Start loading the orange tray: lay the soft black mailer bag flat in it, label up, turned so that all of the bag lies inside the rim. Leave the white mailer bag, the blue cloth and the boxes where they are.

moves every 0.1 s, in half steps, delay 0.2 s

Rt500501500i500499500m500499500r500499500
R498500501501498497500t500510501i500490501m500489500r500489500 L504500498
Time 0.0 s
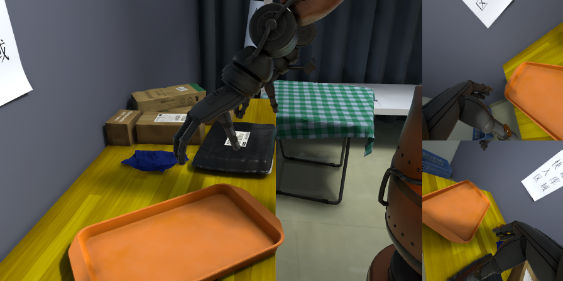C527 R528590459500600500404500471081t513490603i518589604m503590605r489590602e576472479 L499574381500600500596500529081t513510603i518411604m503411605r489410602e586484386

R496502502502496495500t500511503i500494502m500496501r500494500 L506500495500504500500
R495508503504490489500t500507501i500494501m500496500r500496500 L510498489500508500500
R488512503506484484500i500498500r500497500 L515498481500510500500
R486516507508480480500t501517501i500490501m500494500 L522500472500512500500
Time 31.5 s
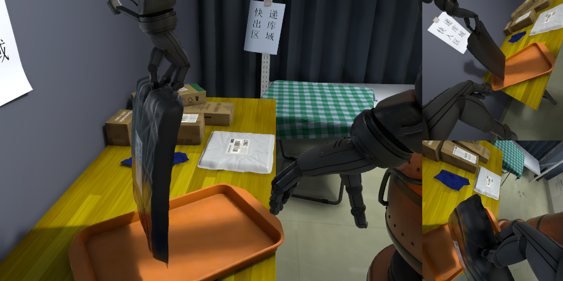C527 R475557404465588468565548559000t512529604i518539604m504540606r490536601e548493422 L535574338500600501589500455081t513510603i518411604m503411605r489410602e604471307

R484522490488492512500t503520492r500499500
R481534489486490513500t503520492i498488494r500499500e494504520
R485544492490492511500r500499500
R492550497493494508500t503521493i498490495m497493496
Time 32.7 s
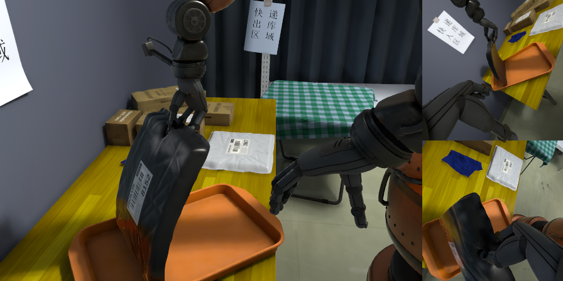C527 R487582410453575453553566553000t511526605i519538604m502540606r490537602e552482437 L535574338500600501589500455081t513510603i518411604m503411605r489410602e604471307

R550576525495506503500e492514493
R543584519495506504500i497491496e486528489
R535588517494506505500e478544495
R528590513494504505500e474556501
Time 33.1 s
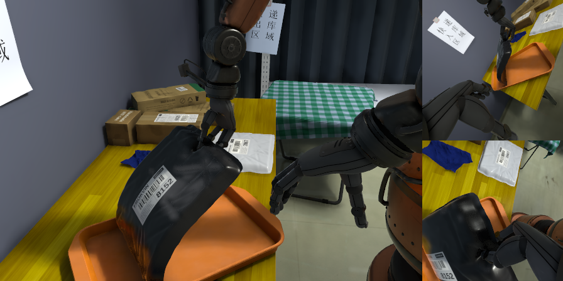C527 R497596415449572452552570549000t511527604i519538604m502540607r489538602e551485436 L535574338500600501589500455081t513510603i518411604m503411605r489410602e604471307

R520590508496504506500e474564501
R516588506496504506500
R513576505495504504500
R517568507497504504500
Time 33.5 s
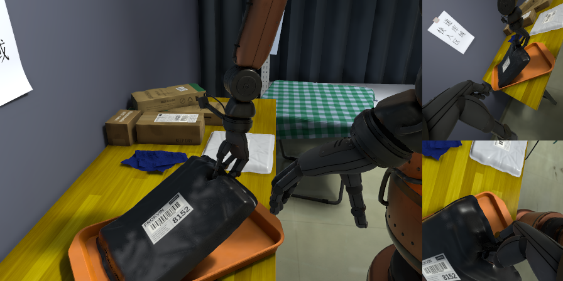C527 R503619418444567451551574544000t510527604i519539604m502540606r489538602e545498437 L535574338500600501589500455081t513510603i518411604m503411605r489410602e604471307

R514556506497504504500
R511546504
R506532504498502501500
R504520503
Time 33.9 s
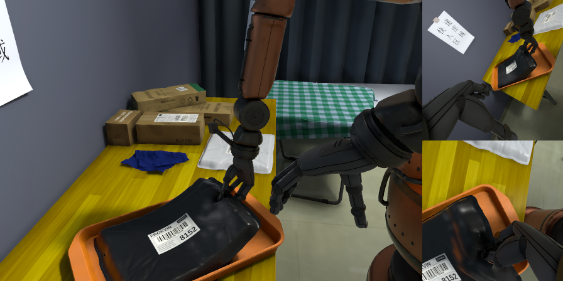C527 R506631419441565452550576541000t511527604i519539604m502540606r489538602e543510438 L535574338500600501589500455081t513510603i518411604m503411605r489410602e604471307

R501510502499500503500
hold
R502498499500500500500
hold
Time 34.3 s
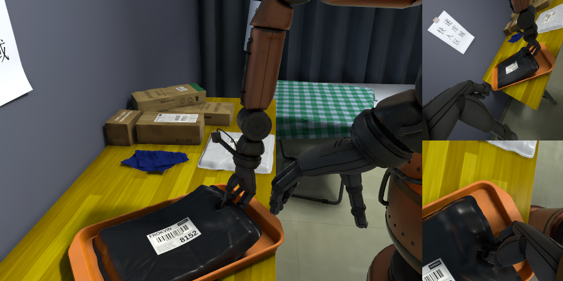C527 R506635420440564451549577540000t510527604i519539604m502540606r489538602e543513439 L535574338500600501589500455081t513510603i518411604m503411605r489410602e604471307

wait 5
R500498500t504517494i497491496m502494497r501499499
R500496500t503505499i499503501m501506500r499511502
R500492500t502486501i500523503m500525502r498525502
R500490500t502476500i500536501m500532500r499533500
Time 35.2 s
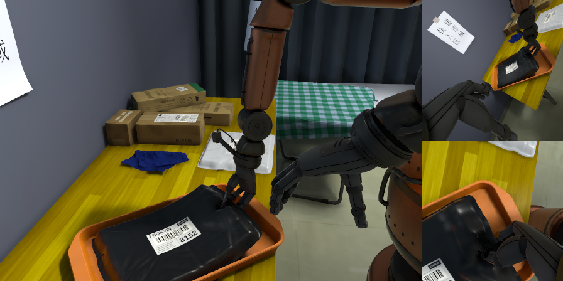C527 R506634420441564451550577541002t511527604i519540605m502542607r489541603e543512439 L535574338500600501589500455081t513510603i518411604m503411605r489410602e604471307

R503488501t502476499i499532498m502529497r500524499
R504488503t501484499i496524494m502516497r502512498
R510488506t500494499i496514493m501507498r502507498
R519490511i497508495r501505499
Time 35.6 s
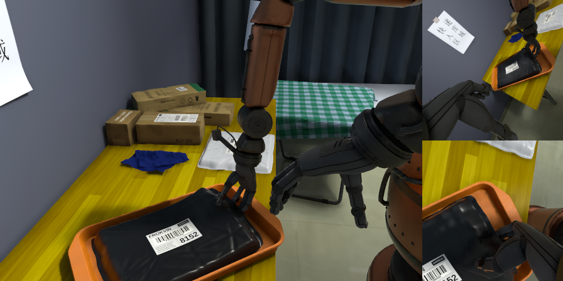C527 R507632420441564451549577540061t513503605i518577605m503575605r488572603e543510439 L535574338500600501589500455081t513510603i518411604m503411605r489410602e604471307

R526488516t500501500i501498501
R528482517i502494503r500502499
R529476515i502493503
R524466513i501496502r500499500
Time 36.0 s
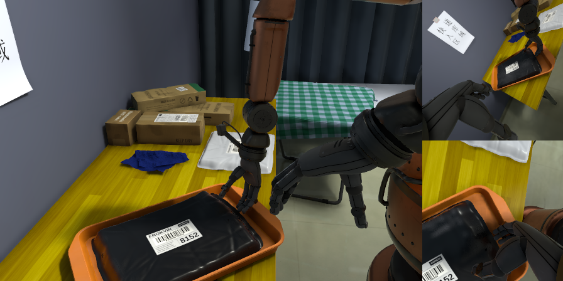C527 R512629423440564451550577540064t513502604i517581603m503577605r489577602e544506442 L535574338500600501589500455081t513510603i518411604m503411605r489410602e604471307

R518448509r500499501
R508432503
R496420497
R488412493
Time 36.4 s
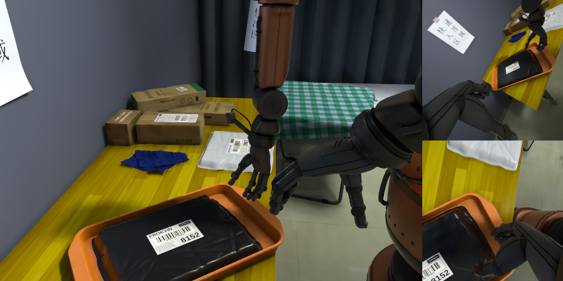C527 R516618425440564451549577541062t513502604i518577605m503577605r489577602e547495444 L535574338500600501589500455081t513510603i518411604m503411605r489410602e604471307

R480408490
R476412487
R479430488
R484450490e521468501
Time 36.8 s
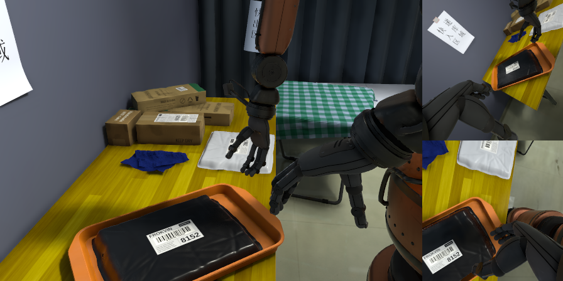C527 R512601423440564451549577540062t513502604i518577605m503577605r489577603e554479443 L535574338500600501589500455081t513510603i518411604m503411605r489410602e604471307

R491474495
R497492499
hold
hold
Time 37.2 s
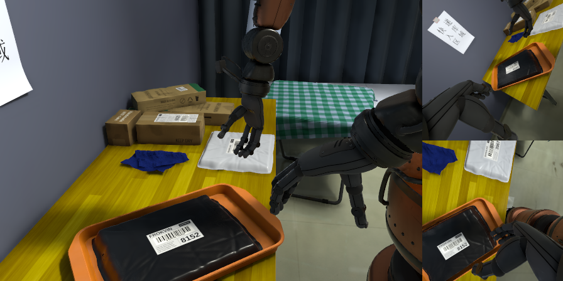C527 R510592422441564451550577540062t513502604i518577605m503577605r489577603e557475443 L535574338500600501589500455081t513510603i518411604m503411605r489410602e604471307

hold
hold
hold
hold
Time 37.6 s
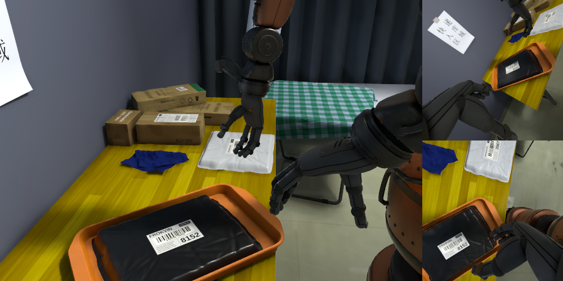C527 R510592421441564451550577540062t513502604i518577605m503577605r489577603e557475443 L535574338500600501589500455081t513510603i518411604m503411605r489410602e604471307

hold
hold
hold
hold
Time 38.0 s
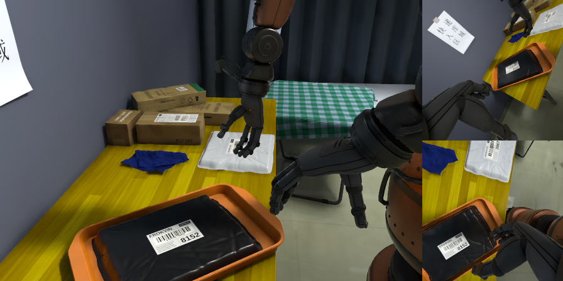C527 R510592421441564451550577540062t513502604i518577605m503577605r489577603e557475443 L535574338500600501589500455081t513510603i518411604m503411605r489410602e604471307

done
